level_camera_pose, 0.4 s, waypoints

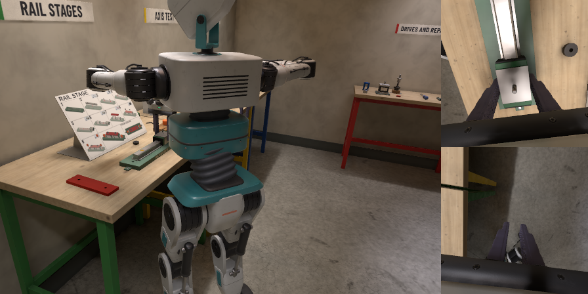R 151 467 1589, 0 100 0, 94 0 -35, 22. L -255 537 1397, 0 100 1, -93 0 36, 58. Base. Camera 588, 2 38 92, 100 -5 0
R538617647500600500594500465022 L436634599500600501407500536058 B500500500

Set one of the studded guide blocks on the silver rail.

L427634576500600500407500536048
